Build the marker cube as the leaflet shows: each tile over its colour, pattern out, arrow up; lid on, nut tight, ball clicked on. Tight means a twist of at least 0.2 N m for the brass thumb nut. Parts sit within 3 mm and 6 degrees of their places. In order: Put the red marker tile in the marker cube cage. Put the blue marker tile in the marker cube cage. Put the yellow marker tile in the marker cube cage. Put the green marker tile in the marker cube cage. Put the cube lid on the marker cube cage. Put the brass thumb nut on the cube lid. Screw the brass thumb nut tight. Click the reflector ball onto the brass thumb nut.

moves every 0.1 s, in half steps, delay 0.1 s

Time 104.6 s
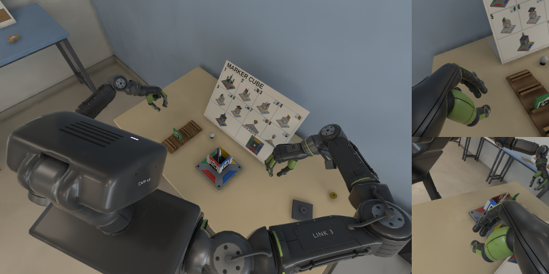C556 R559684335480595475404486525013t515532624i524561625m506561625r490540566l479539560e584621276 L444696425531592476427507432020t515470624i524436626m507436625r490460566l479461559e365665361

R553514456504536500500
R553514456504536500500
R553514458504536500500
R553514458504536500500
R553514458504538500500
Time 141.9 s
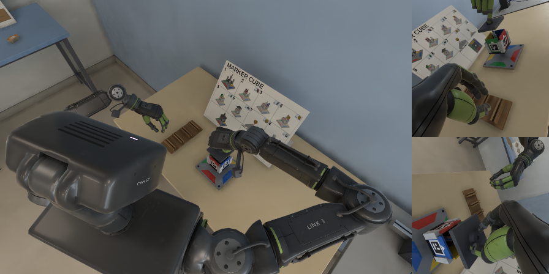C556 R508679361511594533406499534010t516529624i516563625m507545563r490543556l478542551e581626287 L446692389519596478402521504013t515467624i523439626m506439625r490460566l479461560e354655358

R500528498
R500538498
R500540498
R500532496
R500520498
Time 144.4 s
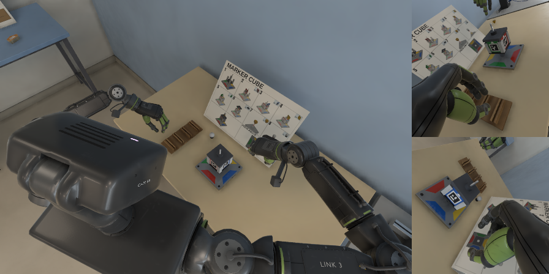C556 R547680349514597519422498563025t515519624i515575626m506544574r490540566l478539560e585626257 L446692389519596478402520504013t515467624i523439626m506439625r490460566l479461560e354656358

R595528469492524504500
R597528469494524504500
R597528471494524504500
R597526471494524506500
R597526471494524506500
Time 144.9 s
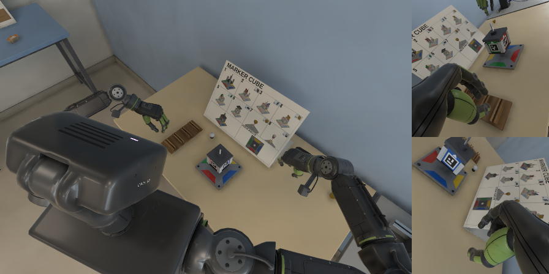C556 R571688342512599511437499577025t515519624i515575626m506544574r490540566l478539560e583626246 L446692389519596478402520504013t515467624i523439626m506439625r490460566l479461560e354655358

R597528471494524506500
R597528471496524506500
R597526469496524506500
R597526469496524504500
R597526471496524506500
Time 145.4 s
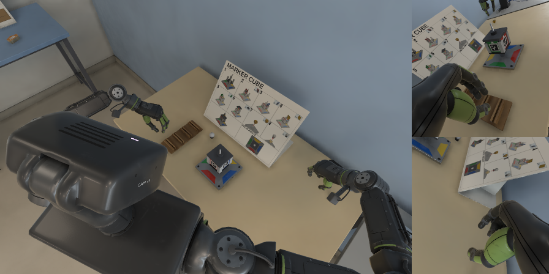C556 R601696333506600504458499591025t515519624i515575626m506544574r490540566l478539560e582627244 L446692389519596478402520504013t515467624i523439626m506439625r490460566l479461560e354655358

R595526471496522506500
R591528471496522506500e509508540
R581532475498520504500
R554532484498514502500
R524534489
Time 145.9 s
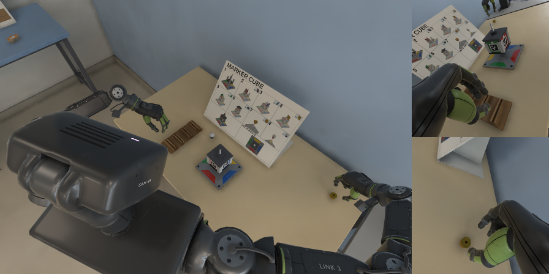C556 R625705326500600501476499597025t515519624i515575626m506544574r490540566l478539560e584630252 L447692389519596478402520504013t515467624i523439626m506439625r490460566l479461560e354655358

R504518496500502498500
R498504498
hold
hold
hold
hold
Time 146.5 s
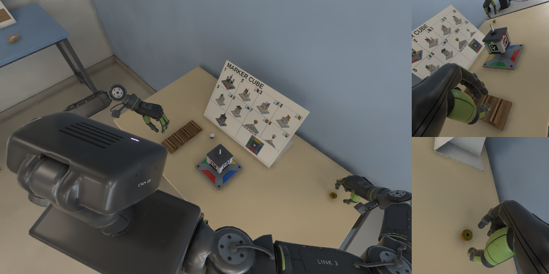C556 R626709325500600500478500598025t515519624i515575626m506544574r490540566l478539560e584632255 L446692389519596478402520504013t515467624i523439626m506439625r490460566l479461560e354655358

R496496500
R496494502
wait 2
R496498498
hold
Ri500501500m500500501
Rt500493501i501509501m500501509
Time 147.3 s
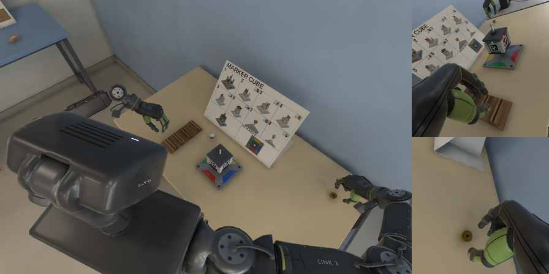C556 R626709325500600500478500597025t515519624i515575626m506544574r490540566l478539560e584632255 L446692389519596478402520504013t515467624i523439626m506439625r490460566l479461560e354655358

Rt500482501i503518501m499514534
Rt500474500i506522500m499537547
Rt500477498i506519498m501557537
Ri505512498m501542515
Ri503507498m501525501
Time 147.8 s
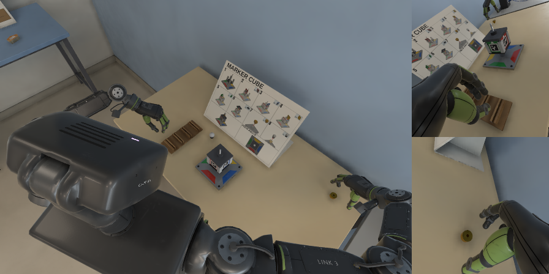C556 R626709325500600500478500598090t515491624i522601625m506590626r490540566l478539560e584632255 L446692389519596478402520504013t515467624i523439626m506439625r490460566l479461560e354655358

Rm500511499
hold
Rt500499500
hold
R496504502t500517501i500490500m500487500
R492516504t500512501
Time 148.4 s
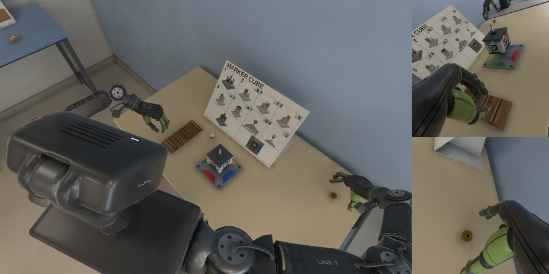C556 R626709325500600500478500598096t515487623i524603625m506606625r490540566l478539560e584632255 L446692389519596478402520504013t515467624i523439626m506439625r490460566l479461560e354655358

R488528508t500513501i500490499m500488500
R486534508i500491499m500488500
R490532506500500500500i500488500m500488500
R496526500t500502498i500487500m500488500
R498518498t500508499i500493500m500490500
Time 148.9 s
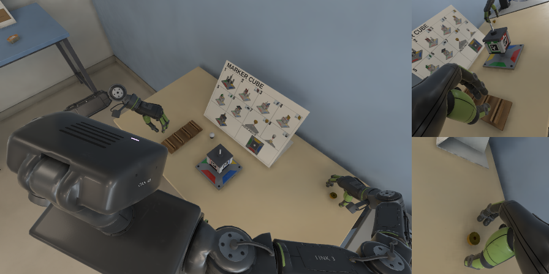C556 R624717327500600500478500598066t515504625i523585625m506585625r490540566l478539560e584635258 L446692389519596478402520504013t515467624i523439626m506439625r490460566l479461560e354655358

R498506498t500510500i500495500m500495500
Rt500511500i500496500m500496500
Rt500502500i500498500
Rt501506499i500495499m500495499r500500498l501500498
Rt500501500i500499500m500499500r500499500l501500500
